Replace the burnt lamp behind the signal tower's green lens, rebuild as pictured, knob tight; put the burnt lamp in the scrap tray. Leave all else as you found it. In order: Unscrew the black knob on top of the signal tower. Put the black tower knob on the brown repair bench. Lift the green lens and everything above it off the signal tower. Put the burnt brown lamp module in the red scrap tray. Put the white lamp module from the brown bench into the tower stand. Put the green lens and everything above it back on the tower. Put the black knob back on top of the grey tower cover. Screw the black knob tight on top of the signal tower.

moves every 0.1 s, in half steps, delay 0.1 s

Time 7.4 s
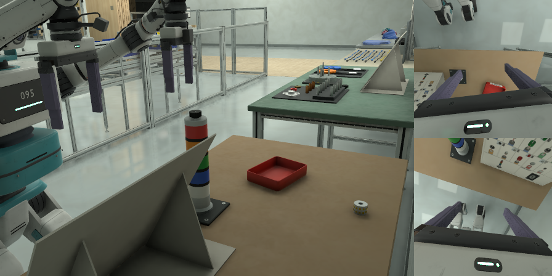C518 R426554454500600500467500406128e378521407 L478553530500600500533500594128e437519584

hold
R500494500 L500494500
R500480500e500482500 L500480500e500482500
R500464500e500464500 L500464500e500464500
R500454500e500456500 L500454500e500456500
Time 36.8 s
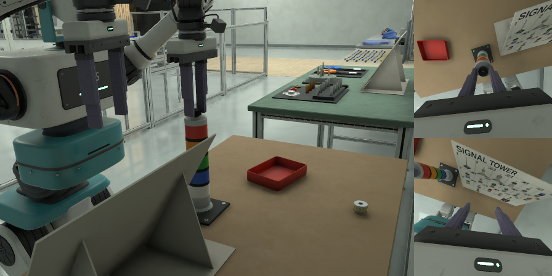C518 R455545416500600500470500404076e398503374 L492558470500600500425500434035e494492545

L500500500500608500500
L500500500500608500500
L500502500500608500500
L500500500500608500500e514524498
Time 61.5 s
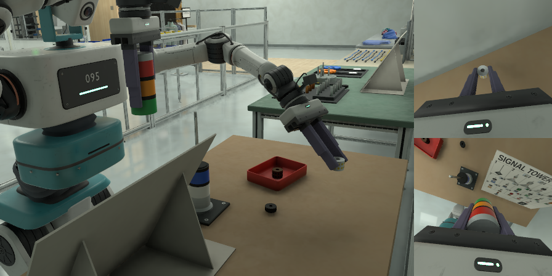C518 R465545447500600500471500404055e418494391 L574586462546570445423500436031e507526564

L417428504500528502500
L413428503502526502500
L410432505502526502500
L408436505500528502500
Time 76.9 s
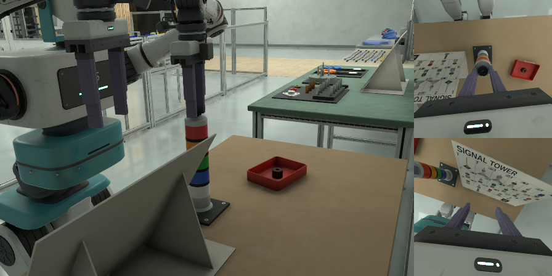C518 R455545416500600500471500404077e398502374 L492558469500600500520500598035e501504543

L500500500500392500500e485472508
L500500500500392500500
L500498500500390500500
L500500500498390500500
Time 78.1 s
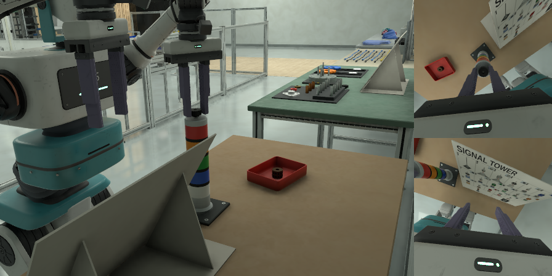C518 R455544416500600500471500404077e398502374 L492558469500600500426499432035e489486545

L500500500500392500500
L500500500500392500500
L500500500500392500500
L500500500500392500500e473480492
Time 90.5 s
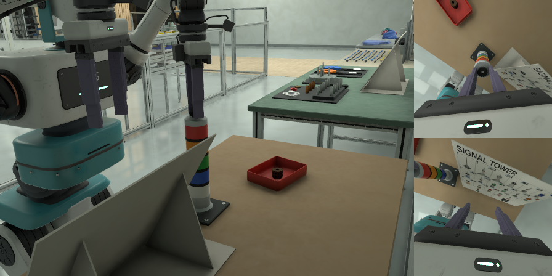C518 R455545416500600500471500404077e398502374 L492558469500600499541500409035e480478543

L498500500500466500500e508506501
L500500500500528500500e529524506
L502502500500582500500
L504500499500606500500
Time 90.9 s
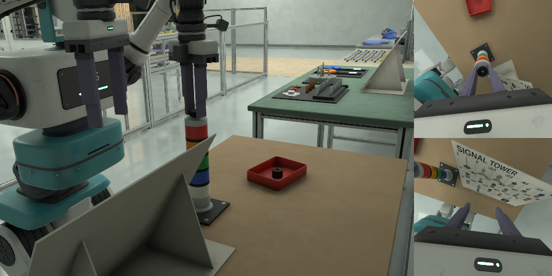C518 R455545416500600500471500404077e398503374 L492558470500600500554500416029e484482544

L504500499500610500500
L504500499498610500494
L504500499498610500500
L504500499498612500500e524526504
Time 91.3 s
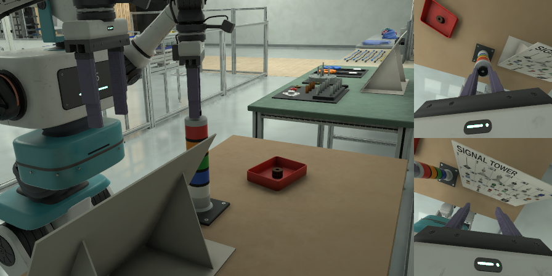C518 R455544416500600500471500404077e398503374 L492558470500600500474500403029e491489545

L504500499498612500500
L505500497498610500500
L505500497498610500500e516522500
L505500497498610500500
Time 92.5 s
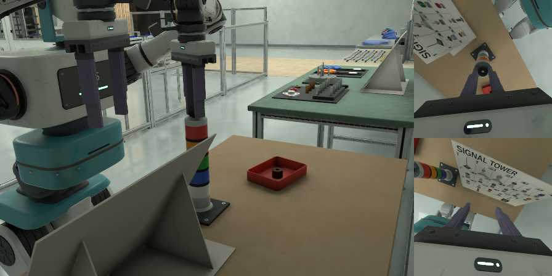C518 R455545416500600500471500404077e398503374 L492559470500600500464500593029e502505543

L502500498500610500500
L502500498500610500500e509520493
L502500498500610500500e505508497
L502500498500610500500e500498502
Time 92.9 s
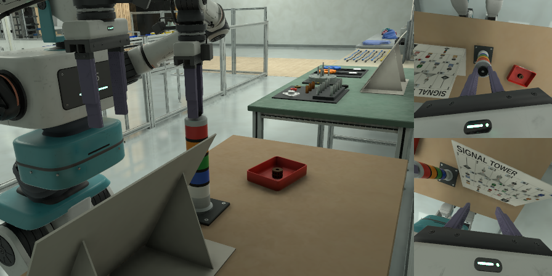C518 R455544416500600500471500404077e398502374 L492559470500600500545500589029e504509542

L502500498500606500514e498494502
L502500498500576500506
L504500499500536500500
L502500500500474500500
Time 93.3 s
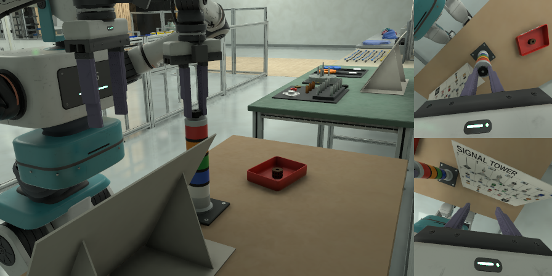C518 R455544416500600500471500404077e398502374 L492559469500600500589500546035e504509542

L498500500500418500500
L498500500500394500500e489474508
L500500500500392500500
L500500500500392500500
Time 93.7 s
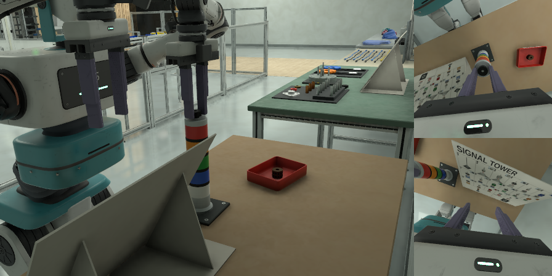C518 R455545416500600500471500404077e398502374 L492559469500600500558500581035e502506542

L500500500500390500500e487474508
L500500500500390500500
L500500500500392500500
L500500500498392500500e485474508
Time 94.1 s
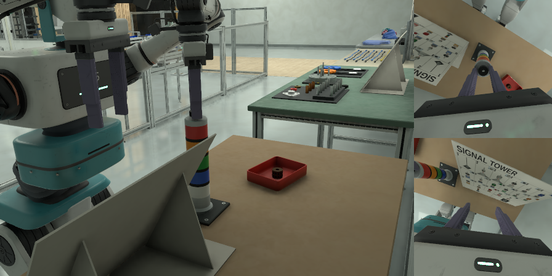C518 R455545416500600500471500404077e398502374 L492559469500600500468500595035e499500544

L500500500498392500500
L500498500500392500500
L500500500500390502500e479472503
L500500500498390500500
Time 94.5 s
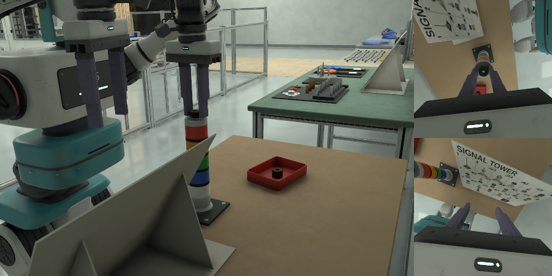C518 R455545416500600500471500404077e398502374 L492559469500600500408500540035e495493544

L500498500500392500500
L500500500500392500500e476470498
L500500500500392500500
L500500500500392500500
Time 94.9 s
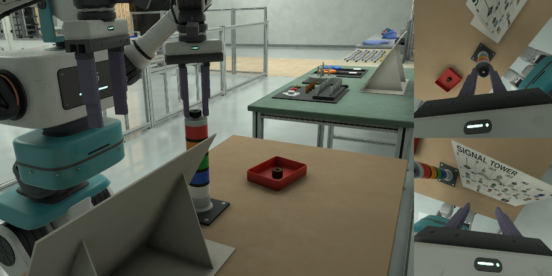C518 R455544416500600500471500404077e398502374 L492559469500600500405500469035e491489544

L500500500500390500500e468470497
L500500500500390500500
L500498500500392500500
L500500500500392500500
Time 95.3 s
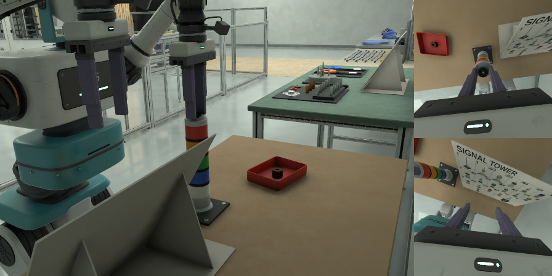C518 R455545416500600500471500404077e398503374 L492559469500600500470500405035e483481543

L500500500500392500500e477480494
L500500500500392500500e492492499
L500500500500398500489e498498500
L500500500500426500500
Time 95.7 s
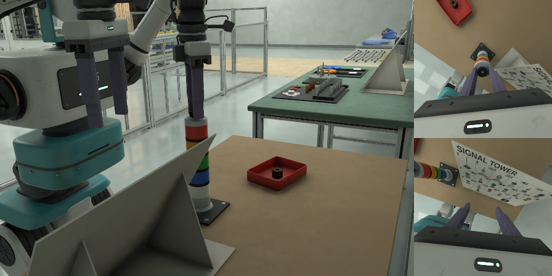C518 R455544416500600500471500404077e398502374 L492559469500600500541500409035e480478543

L500500500500458500500e502502500
L500500500500482500500
L502500500500494500500
hold
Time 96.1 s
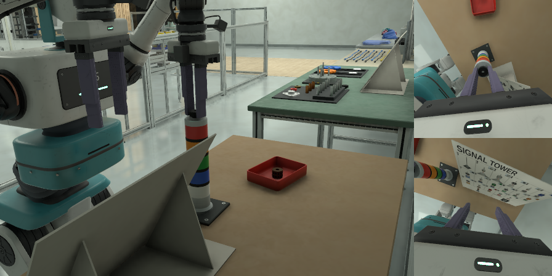C518 R455544416500600500471500404077e398503374 L492559470500600500573500431029e480478543

hold
L502500498500502500494
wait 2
L502500498500548500500
L502502498500594500500
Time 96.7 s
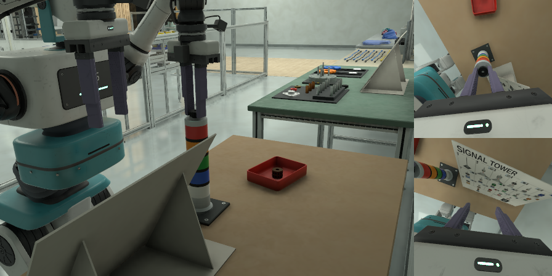C518 R455544416500600500471500404077e398503374 L492559470500600500562500422029e481479543

L502502498500610500500
L502502498500610500500
L502502498498610500500
L502500498498612500500e528528504
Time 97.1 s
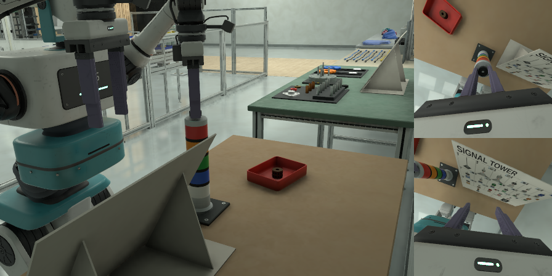C518 R455544416500600500471500404077e398503374 L492559470500600500496500400029e487485544

L502500498500612500500
L502500498500610500500
L502500498498610500500
L504500499498612500500e520528501
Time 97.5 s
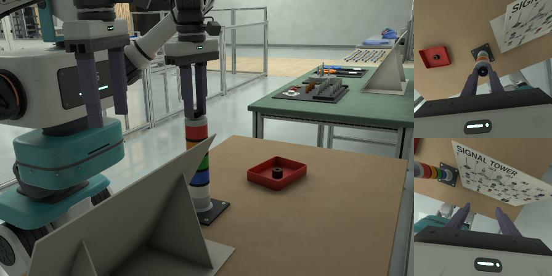C518 R455544416500600500471500404077e398502374 L492559470500600500416500445029e495493545

L504500499500610500500
L504500499500610500500
L504500499498610500500
L504500499498610500500e514524498
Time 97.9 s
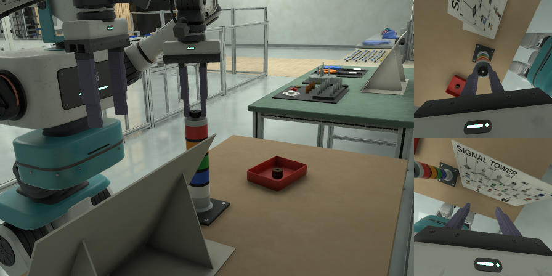C518 R455544416500600500471500404077e398503374 L492559470500600500401500516029e498498544

L504500499500610500500
L504500499500610500500
L504500499500610500500
L504500499500608500500e511520496
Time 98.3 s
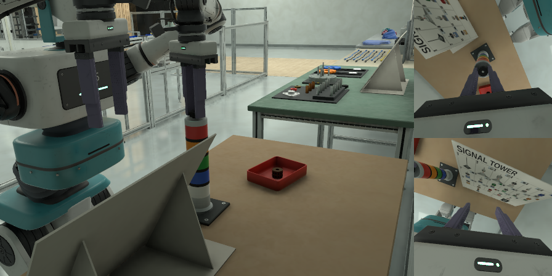C518 R455544416500600500471500404077e398503374 L492559470500600500455500589029e502505543

L504500499500608500500
L504500499500610498500
L504500499500610498500e507520491
L504500499498610500500e500502500
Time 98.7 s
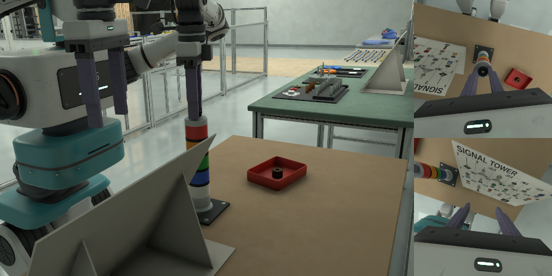C518 R455545416500600500471500404077e398502374 L492559470500600500536500593029e504510542

L504500499498610500500e500498502
L504500499498604498514
L504500499498576498506
L504500499500536500500
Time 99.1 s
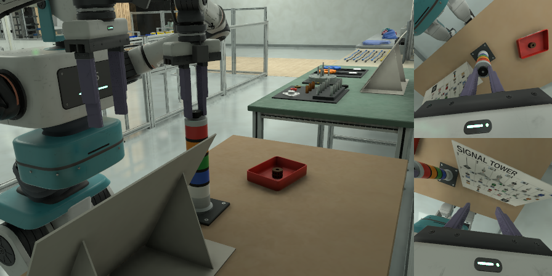C518 R455544416500600500471500404077e398502374 L492559470500600500589500546029e504511541

L504500499500472500500
L502502498500418500500e493482507
L500500500500396500500
L498498500500392500500
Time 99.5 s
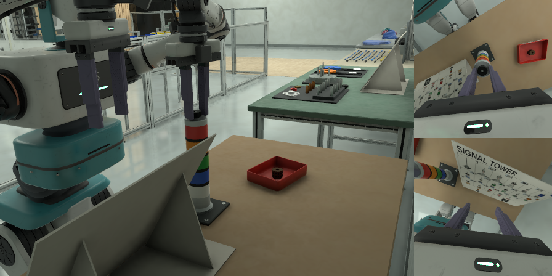C518 R455545416500600500471500404077e398502374 L492559469500600500566500575035e504510542

L500500500500390500500e489474508
L500500500500390500500
L500500500500392500500
L498500500500392500500
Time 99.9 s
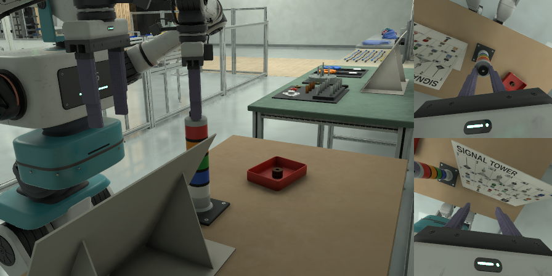C518 R455544416500600500471500404077e398502374 L492559469500600500479500598035e501503543

L500500500500390500500e485472508
L500500500498392500500
L500498500498392500500
L500500500500390500500e481472503
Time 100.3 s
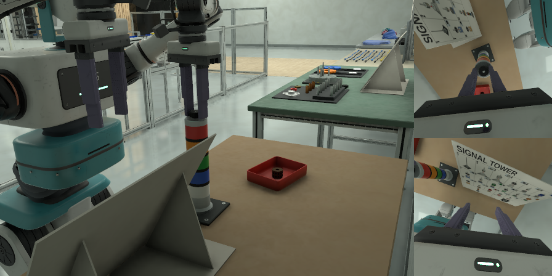C518 R455545416500600500471500404077e398502374 L492559469500600500413501550035e498498544

L500500500500390500500
L500498500500392500500
L500500500500392500500e479472503
L500500500500392500500
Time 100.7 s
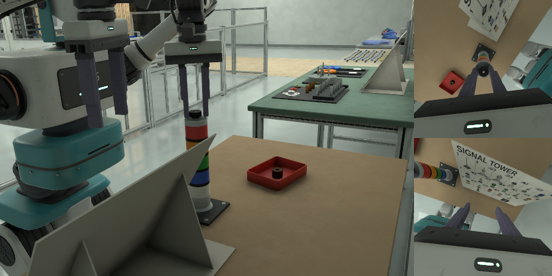C518 R455544416500600500471500404077e398502374 L492559469500600500405500468035e493491545

L500500500500392500500
L500500500498390500500e472468500
L500500500498390500500
L500498500500392500500
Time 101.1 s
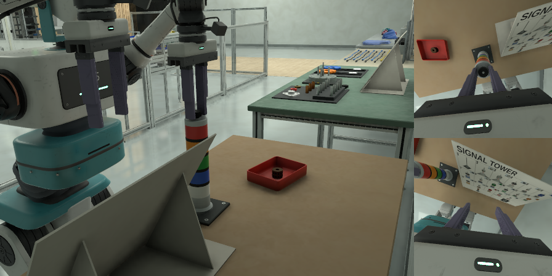C518 R455544416500600500471500404077e398502374 L492559469500600499460500408035e487485545

L500500500500392500500e467470491
L500500500500392500500
L500500500500392500500e473478492
L500500500500392500500e484488496
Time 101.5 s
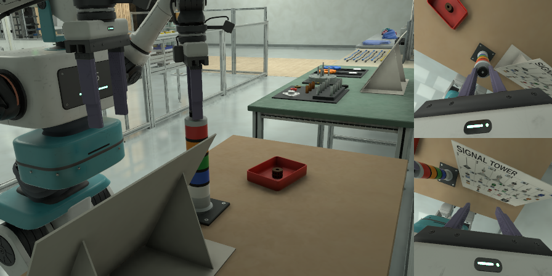C518 R455545416500600500471500404077e398502374 L492559469500600500541500409035e481479543

L500500500500392500500e492494497
L500500500500396500489
L500500500500424500500
L500498500500466500500
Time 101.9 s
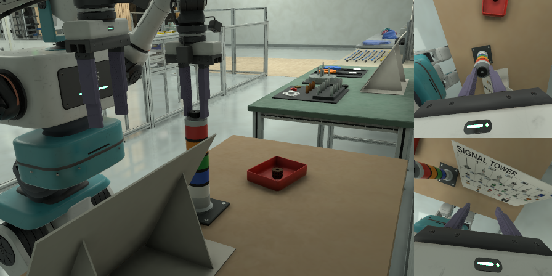C518 R455544416500600500471500404077e398502374 L492559469500600500591500459032e477476542

L500500500500528500500
L504500499500582500500
L504500499500606500500
L504500499498612500494
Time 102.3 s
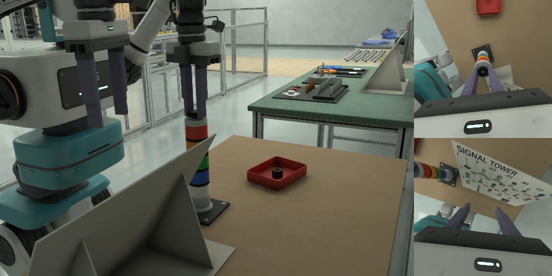C518 R455544416500600500471500404077e398502374 L492559470500600500564500423029e482480543

L504500499498612500500
L504500499500610500500
L504500499500610500500e528528504
L504500499498612500500
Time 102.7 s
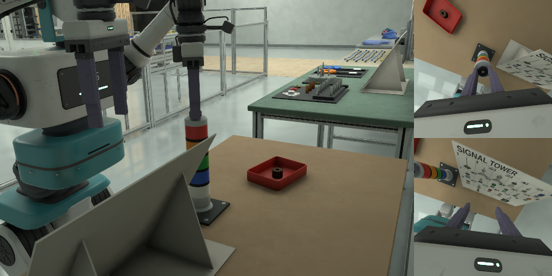C518 R455544416500600500471500404077e398502374 L492559470500600500496500400029e488485544

L504500499498612500500
L504500499498610500500
L504500499498610500500
L504500499498610500500e518526499
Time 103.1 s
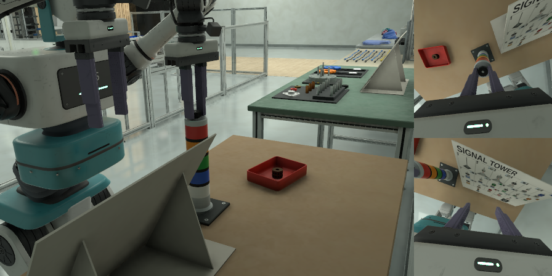C518 R455544416500600500471500404077e398502374 L492559470500600500424500435029e494492545

L504500499498610500500
L504500499498612500500
L504500499498612500500
L504500499500610500500e515524496
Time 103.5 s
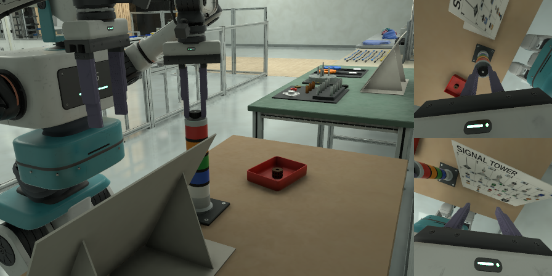C518 R455544416500600500471500404077e398502374 L492559470500600500403500524029e499500544

L504500499500610500500
L504500499500610500500
L504500499500610500500
L504500499500610500500e511522496
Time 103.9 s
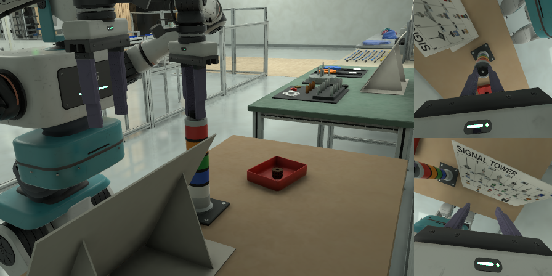C518 R455544416500600500471500404077e398502374 L492559470500600500443500582029e501504543

L504500499500612500500
L502500498500604500500
L500500498500570500500
L500500498500532500504
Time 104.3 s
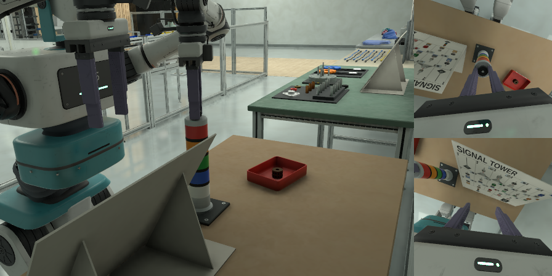C518 R455545416500600500471500404077e398502374 L492559470500600500518500598030e504509541

L500500498498512500500
L500500498498504500504
hold
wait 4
L500500498500548500500e500500502
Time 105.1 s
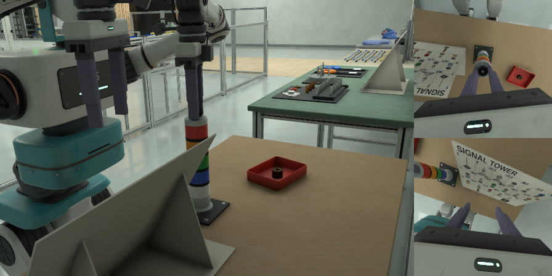C518 R455544416500600500471500404077e398502374 L492559470500600500523500597029e504510541

L500500498500588500500e497494504
L500500500500574500500
L500500500500544500500
L500500500500520500504
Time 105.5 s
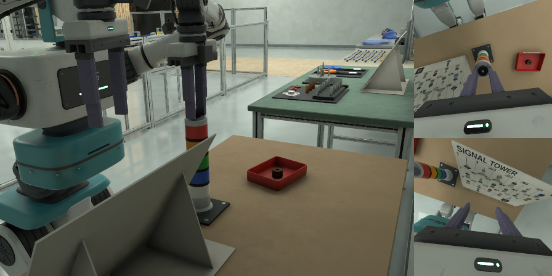C518 R455545416500600500471500404077e398502374 L492559469500600500562500579030e504509541

L500500500500508500500
hold
L500500502500502500504
hold
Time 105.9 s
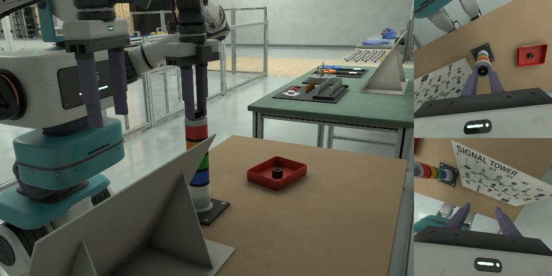C518 R455545416500600500471500404077e398502374 L492559469500600500569500573029e504510541

L500500502500500500500
hold
hold
L500500502500500500531
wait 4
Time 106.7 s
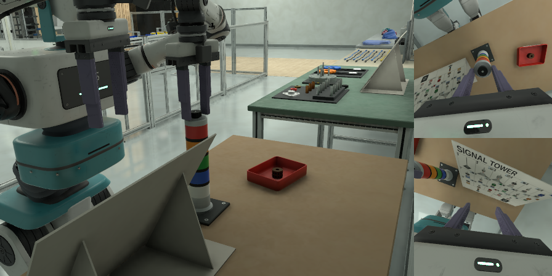C518 R455544416500600500471500404077e398502374 L492559470500600500569500573060e504510542

hold
L500492498
L500474500e490476501
L501454506e480456509
L502434514e476450515
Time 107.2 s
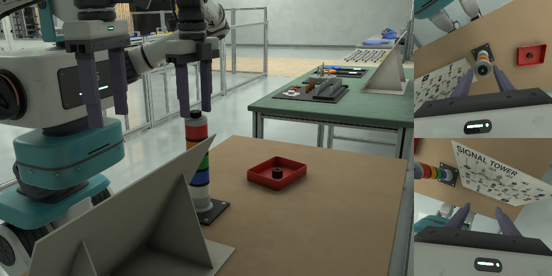C518 R455545416500600500471500404077e398502374 L492555470500600500569500573060e502505542

L505438537e476454537
L508462568e486474567
L511482578e491492573
L509492560e489492559
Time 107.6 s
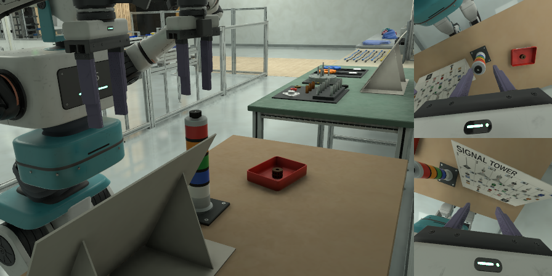C518 R455545416500600500471500404077e398503374 L493544480500600499569500573060e498499554

L505496533e489490535
L500500512
hold
L500500500
